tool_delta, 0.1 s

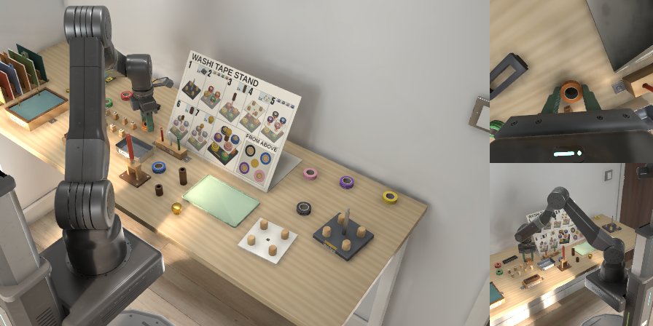R -320 1112 1472, 0 100 0, 45 0 -89, 41. Base. Camera 1126, 1 66 75, 100 -1 0

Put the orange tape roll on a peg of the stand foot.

R500500477500500500495
